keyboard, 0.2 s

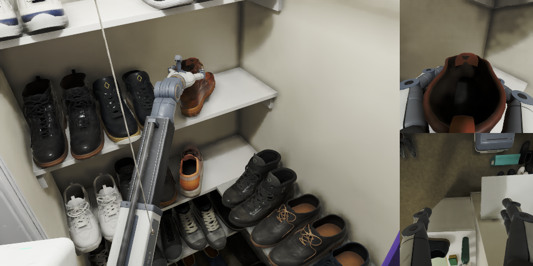R 539 746 51, 0 100 0, -44 0 90, 126, tips 0 -75 146, 12 74 147, -12 74 147. L -68 501 1063, 23 19 95, 97 0 -24, 73, tips 0 44 145, 12 -46 146, -12 -47 147. Camera 1060, -4 59 80, 100 6 0

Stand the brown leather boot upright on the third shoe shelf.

L> d1 f1 x15 thumb 0 16 6 index 0 -13 3 middle 0 -14 3
